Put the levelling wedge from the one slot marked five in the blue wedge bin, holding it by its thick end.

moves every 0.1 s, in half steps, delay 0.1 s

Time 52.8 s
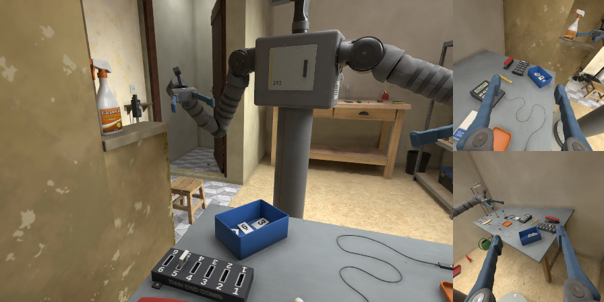C516 R473520462538520410407508463124e491561569 L592529351407536510510499599124e687516420

hold
R502506483504502499500
R504518456511508501500
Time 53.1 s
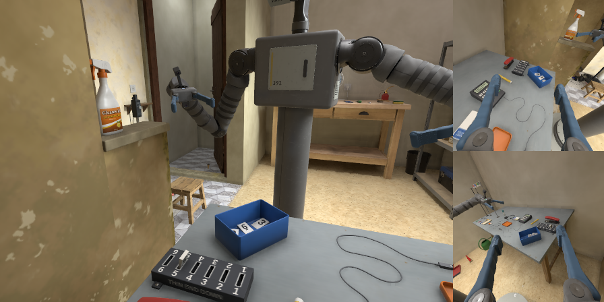C516 R473520462538520410407508463124e491561569 L592529351407536510510499599124e687516420

R507530424520514502500
R508540400525518503500e457500442
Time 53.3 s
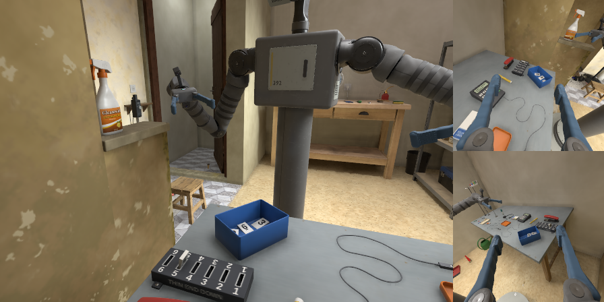C516 R474522457536524410407509466124e490561568 L592529351407536510510499599124e687516420

R509546384528522504500e450500422
R509550377531524504492e445496406
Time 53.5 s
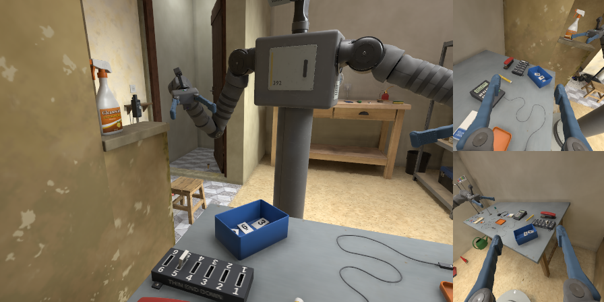C516 R474525449531531410405511471124e486561563 L592529351407536510510499599124e687516420

R509550374534524504500e444490394
R509550374534524504487e440482387
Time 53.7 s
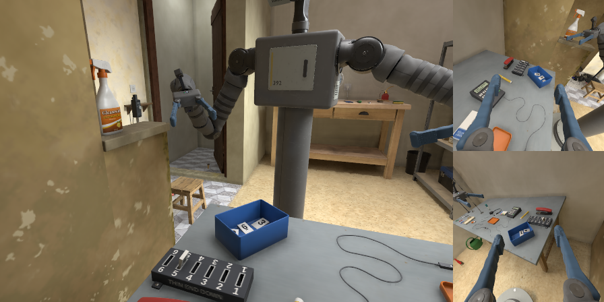C516 R475530438525539411403512479116e482561556 L592529351407536510510499599124e687516420

R509552374534524504500e427466390
R510552376531524504500e414446395
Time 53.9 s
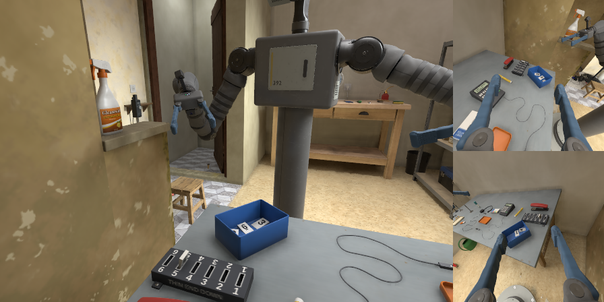C516 R476534427518548414402513486103e477559546 L592529351407536510510499599124e687516420

R510552379531524504487e378404405
R511552383531524504500e360366404
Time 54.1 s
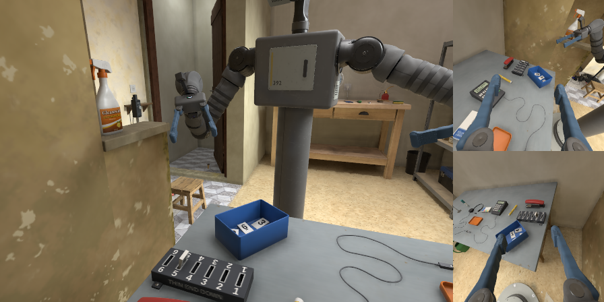C516 R477538416512556418401513494098e470556537 L592529351407536510511499599124e687516420

R504556388531524504487e368344392
R501560388531524504500e409352373
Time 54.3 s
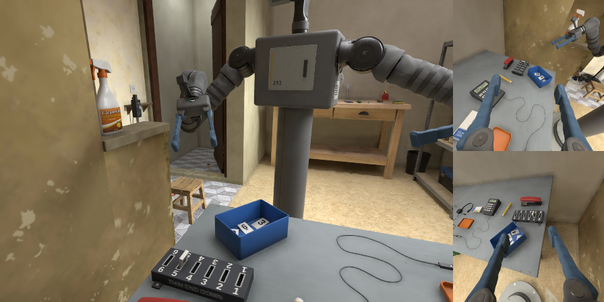C516 R479543406506564423401512502085e458546528 L592529351407536510511498599124e687516420

R497562386531524504487e458378358
R499564384532524503500e502406346
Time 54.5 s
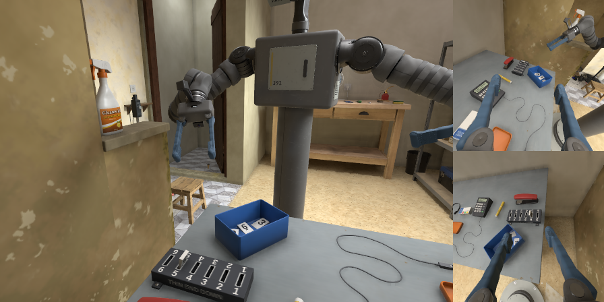C516 R479548396500570429401510510072e449533518 L592529351407536510511499599124e687516420

R501566383532524503487e531418344
R502572385532522503500e550420345
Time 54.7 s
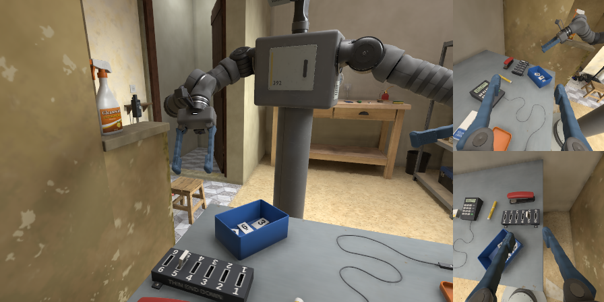C516 R479554386495577436402508518059e448524505 L592529351407536510511499599124e687516420

R501576390531522504488e565418351
R498578400528520504500e576426366
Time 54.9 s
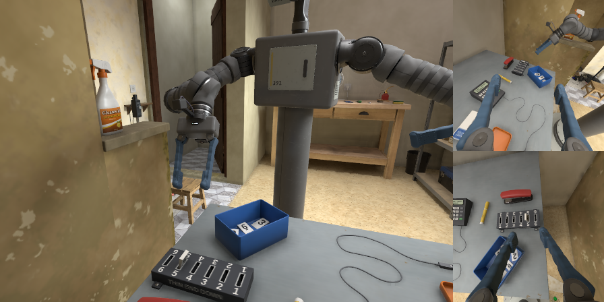C516 R479560376490583445403505525046e452518492 L592529351407536510511498599124e687516420

R495576412521516504500e578442389
R493568432e568466422
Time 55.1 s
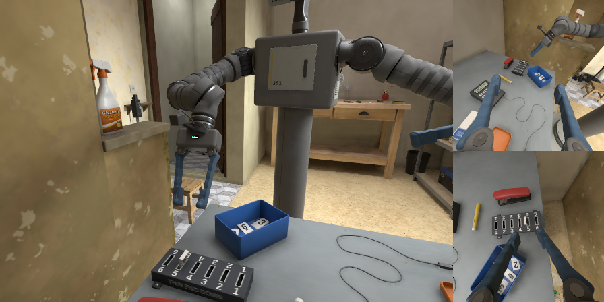C516 R479567368486587453405502531040e458511480 L592529351407536510510499599124e687516420

R492554453e549484452
R495532474
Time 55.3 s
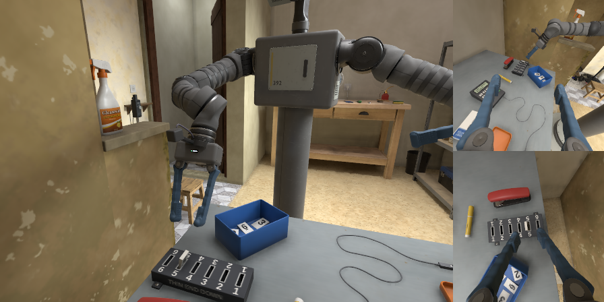C516 R478573362484588456406500533040e465507472 L592529351407536510510499599124e687516420

hold
hold
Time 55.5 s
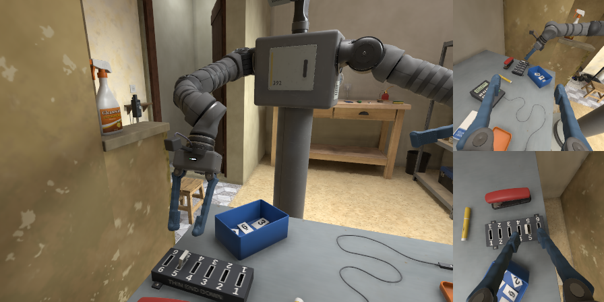C516 R478576360484588456406500533040e468507469 L592529351407536510510499599124e687516420

hold
R497522490
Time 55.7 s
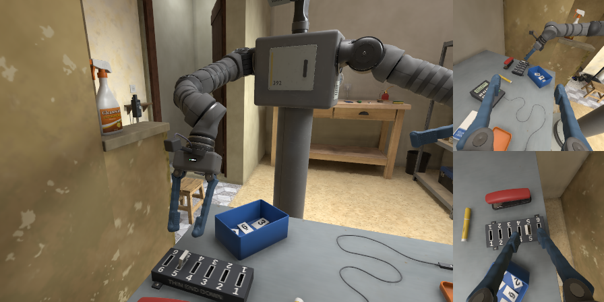C516 R478576360484588456406500533040e468507469 L592529351407536510510499599124e687516420

R493540478
R491554472500502500500
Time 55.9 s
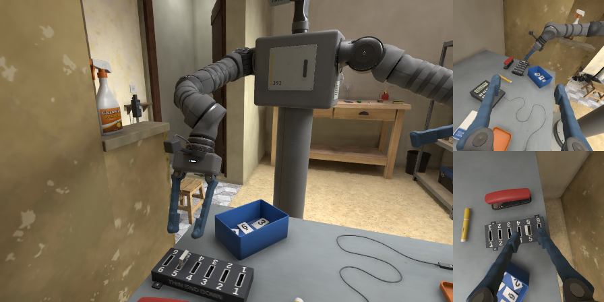C516 R478577359484588456406500533040e468507469 L592529351407536510510499599124e687516420

R490552470500502500487
R491544479
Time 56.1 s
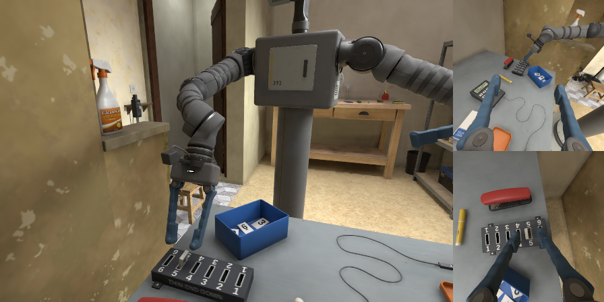C516 R477582356484588456406500534040e472509467 L592529351407536510510499599124e687516420

R493532485
R495518491
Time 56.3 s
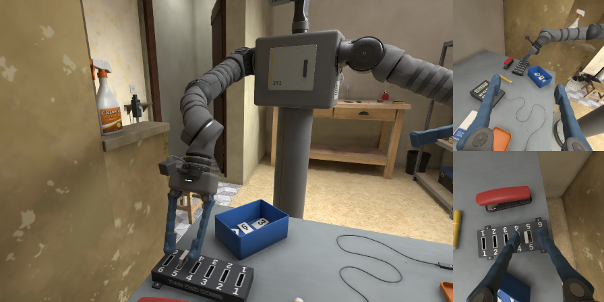C516 R476586354484589456406500534034e477511465 L592529351407536510510499599124e687516420

hold
hold
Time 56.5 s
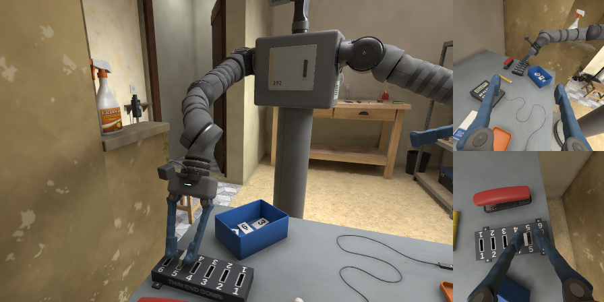C516 R475587354484588456406500534027e479511464 L592529351407536510510499599124e687516420

R502500499500500500473
hold
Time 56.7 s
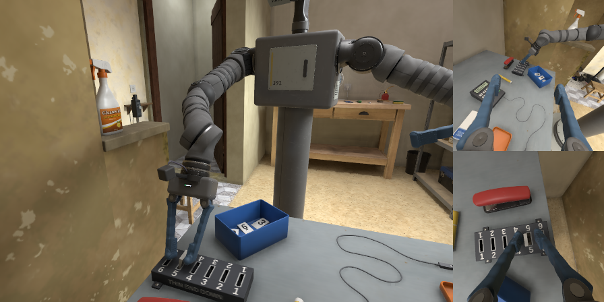C516 R476588354484588456406500534021e479512464 L592529351407536510510499599124e687516420

hold
hold
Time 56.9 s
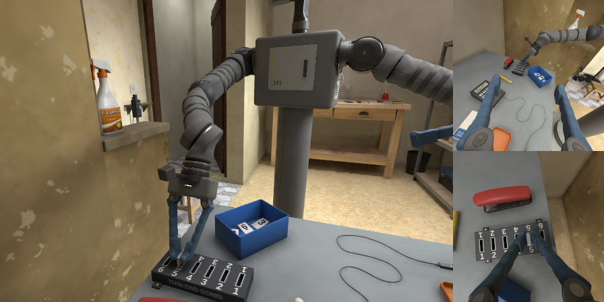C516 R476588354484588456406500534006e479512463 L592529351407536510510499599124e687516420

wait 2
R500486500
R500468500
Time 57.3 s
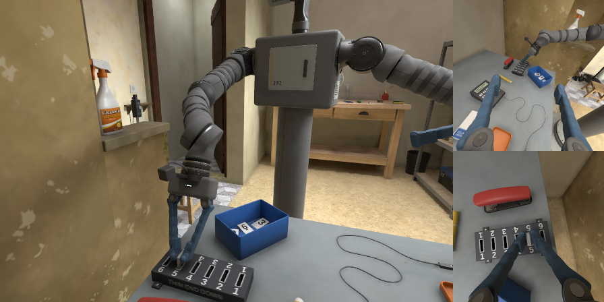C516 R476587354484588456406500534006e479512463 L592529351407536510510499599124e687516420

R500444500
R504426505
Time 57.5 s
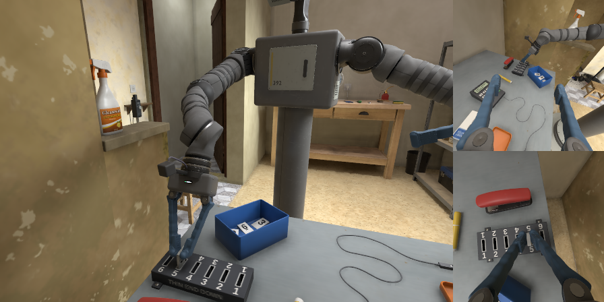C516 R476584354484588456406500534006e478511464 L592529351407536510510499599124e687516420

R519414515502500503500
R542412531504500505500e456438509
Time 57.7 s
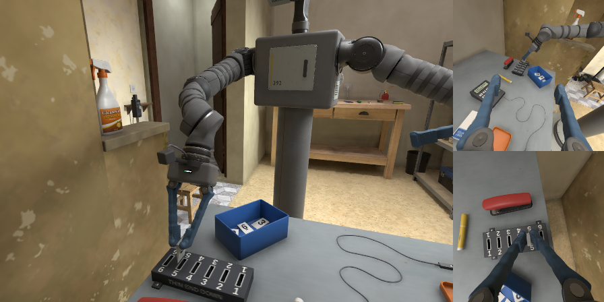C516 R476578354484588456406500534006e476508464 L592529351407536510510499599124e687516420

R570432552506500508500e461440508
R590456567508500507500e470440503
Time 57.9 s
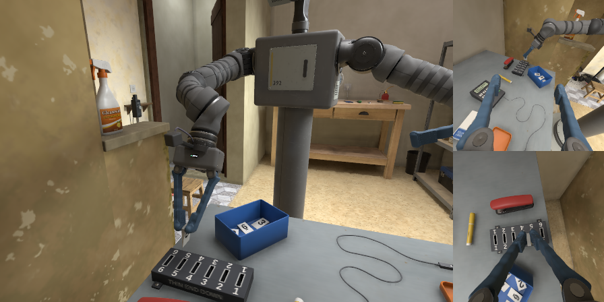C516 R480570356482588456406498534006e472503465 L592529351407536510510499599124e687516420

R602482580511500507500e484448499
R606494582511500507500e497454492
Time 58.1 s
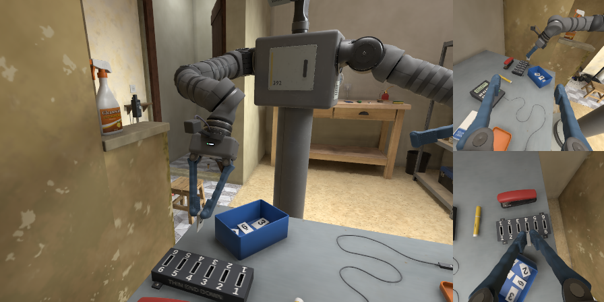C516 R488567362480588457406495534006e468498466 L592529351407536510510499599124e687516420

R609502585511500507500e511450484
R606506582509500508500e521456478
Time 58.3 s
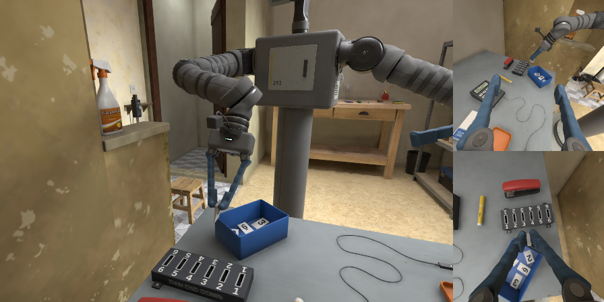C516 R497566370478589460406492534006e467494466 L592529351407536510510499599124e687516420

R600508577508502507500e530460474
R592512570508502507500e538462471
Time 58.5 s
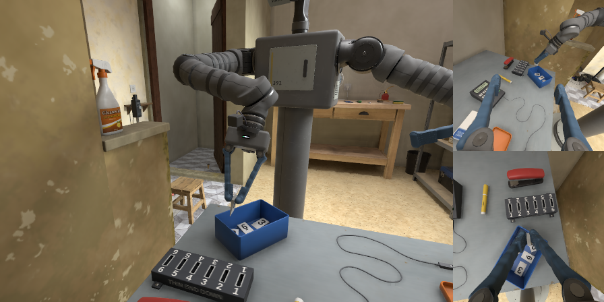C516 R506567377476589461406489534006e468490464 L592529351407536510510499599124e687516420

R577514557506500505500e538470473
R561514543505500504500
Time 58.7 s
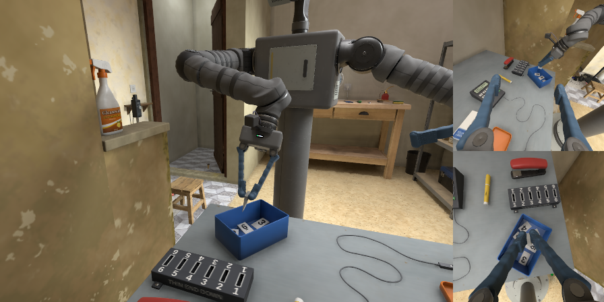C516 R514568382474589463407487534006e471487462 L592529351407536510510499599124e687516420

R536510527504500502500
hold
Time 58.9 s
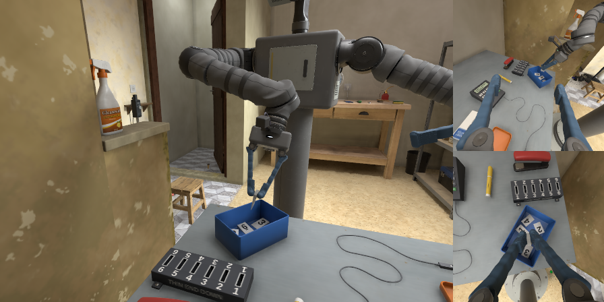C516 R519569386473589464407485534006e474485460 L592529351407536510510499599124e687516420

hold
hold
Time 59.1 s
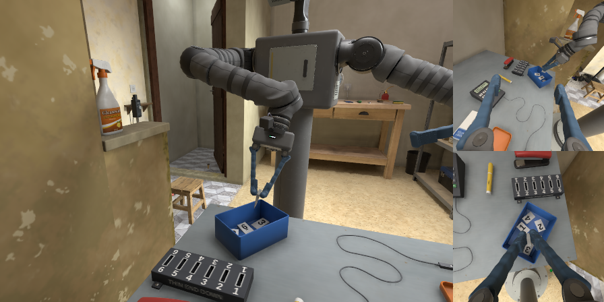C516 R520569387472589465407485534006e475485459 L592529351407536510510499599124e687516420

hold
R482502486
R466506473
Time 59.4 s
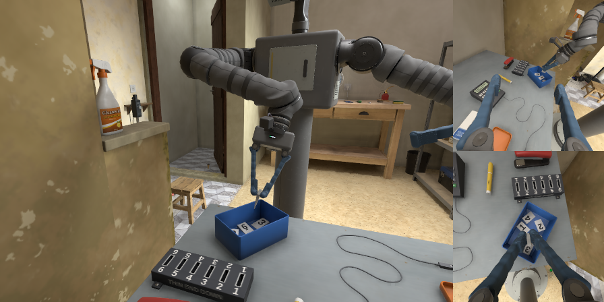C516 R520569387472589465407485534006e475485459 L592529351407536510510499599124e687516420

R451522462
R451540462
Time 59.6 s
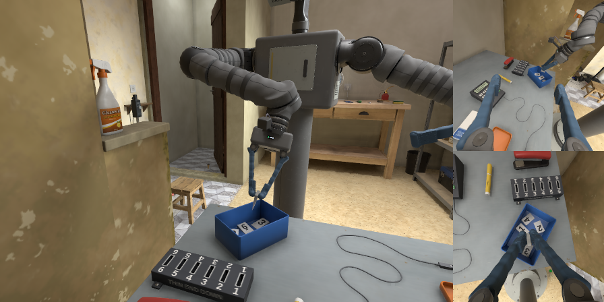C516 R517569385472589465407484534006e475485459 L592529351407536510510499599124e687516420

R464558473
R478568484
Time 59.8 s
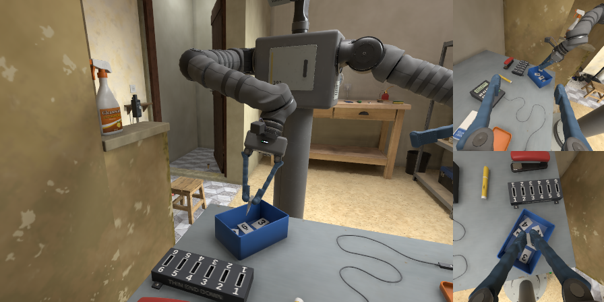C516 R513572382473590465407484534006e474487460 L592529351407536510510499599124e687516420

R491568495
R496560498
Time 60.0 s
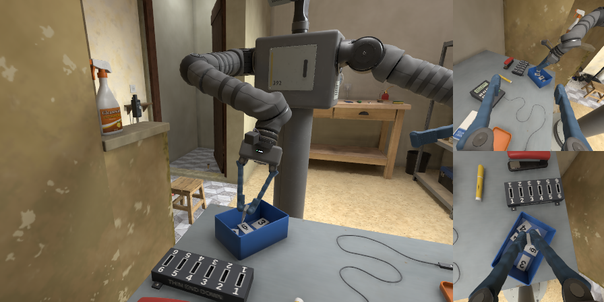C516 R511578380473590465407485534006e475491460 L592529351407536510510499599124e687516420

R500546500
R502532499498500501524e510512497
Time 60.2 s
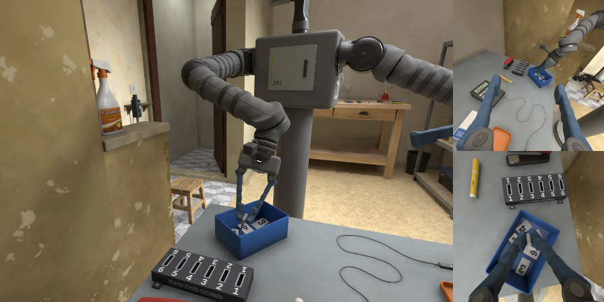C516 R510584380472590465407484534006e476495460 L592529351407536510510499599124e687516420

Re508502497
R500508500
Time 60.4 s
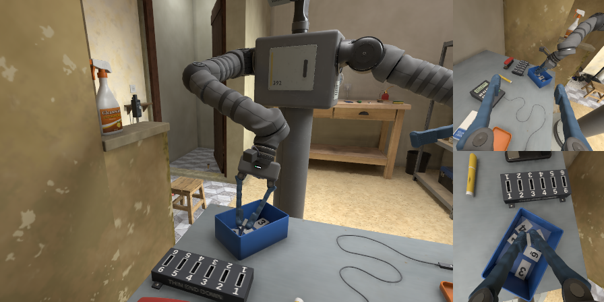C516 R510587380472589465407484534006e477497460 L592529351407536510510499599124e687516420

hold
hold
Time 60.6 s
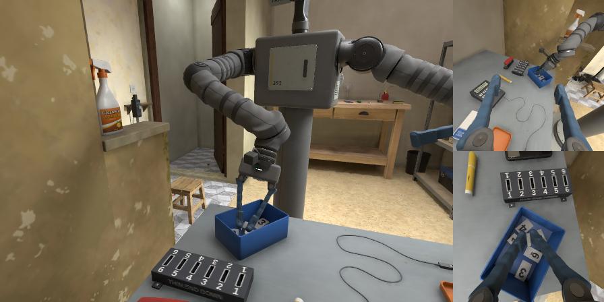C516 R511588380472589465407484534015e477497460 L592529351407536510510499599124e687516420

hold
hold
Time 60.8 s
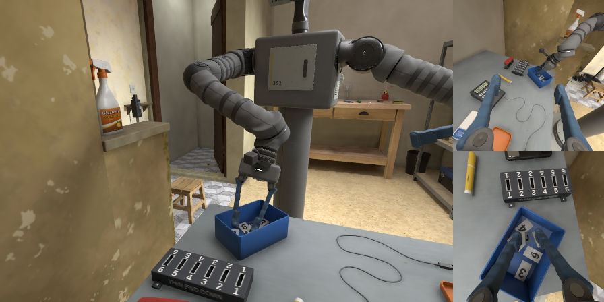C516 R510588380472589464407484534030e477497460 L592529351407536510510499599124e687516420

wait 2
R500478500
R500456500
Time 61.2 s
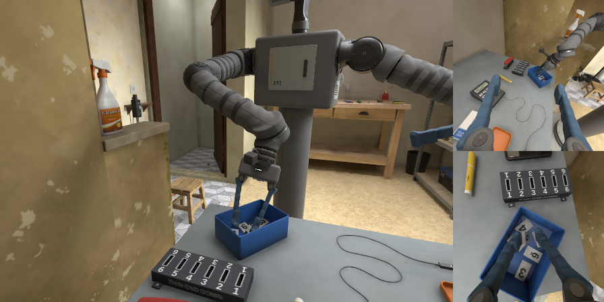C516 R510588380472589465407484534030e477497460 L592529351407536510510499599124e687516420

R500424500500500497500
R504408505499498496513
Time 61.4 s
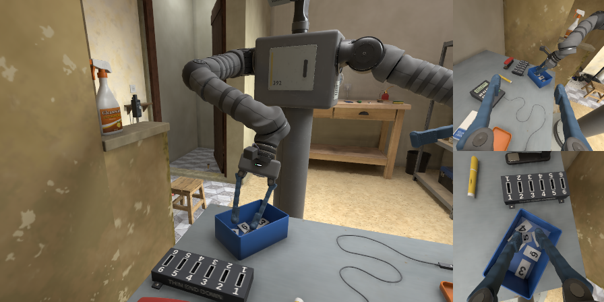C516 R510583380472589464407484534030e476495460 L592529351407536510510499599124e687516420

R505392514497496490500
R510388525496492485536
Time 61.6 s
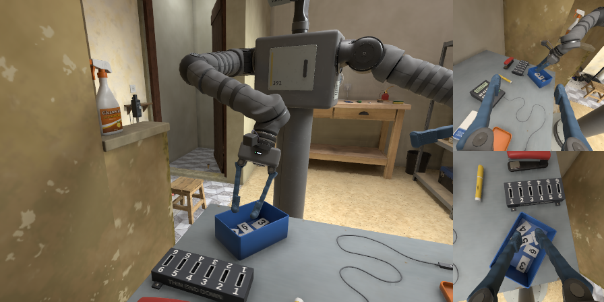C516 R511575380474589464407486533030e474490460 L592529351407536510510499599124e687516420

R513398543495492484500
R520412558495492484538
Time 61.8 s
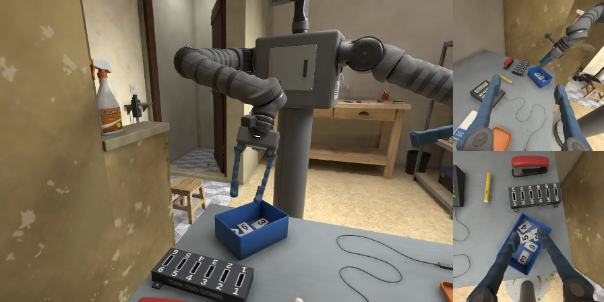C516 R511565383479590462405491531054e470485463 L592529351407536510510499599124e687516420

R521436562496492485500
R517458558499494488500
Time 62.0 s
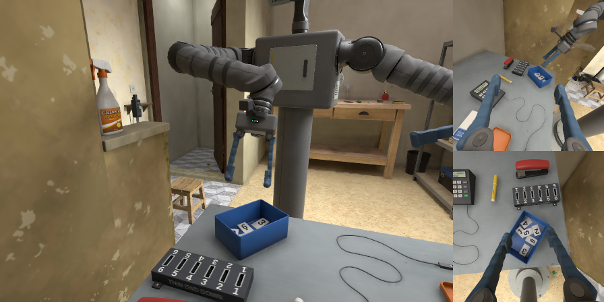C516 R513558388484590460404496529080e464480467 L592529351407536510510499599124e687516420

R511478537499496493500
R508492519
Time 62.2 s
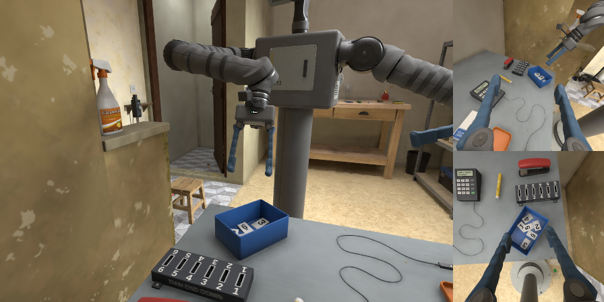C516 R514555392487590459404499527080e460478470 L592529351407536510510499599124e687516420

hold
R501500502
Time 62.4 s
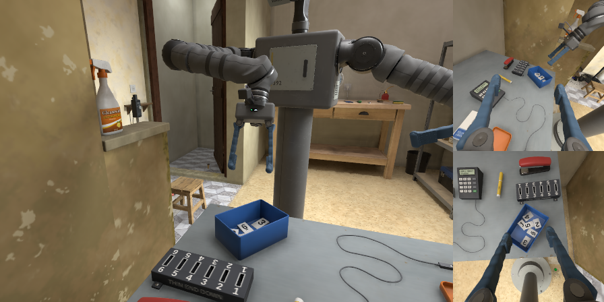C516 R515554394488590458404500527080e458478471 L592529351407536510510499599124e687516420

hold
hold
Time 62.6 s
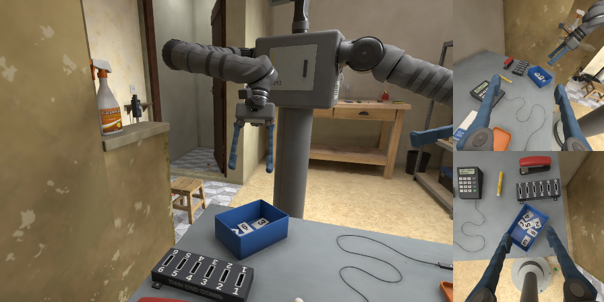C516 R515554394488590459404500527080e458478471 L592529351407536510510499599124e687516420

hold
hold
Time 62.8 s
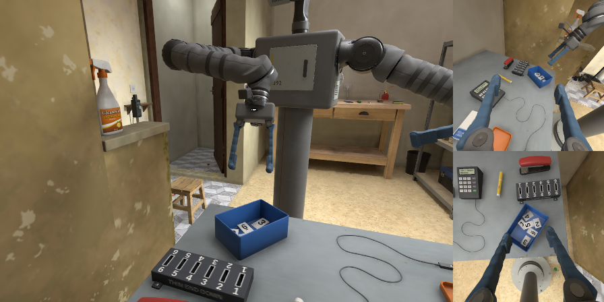C516 R515554394488590459404500527080e458478471 L592529351407536510510499599124e687516420

hold
hold
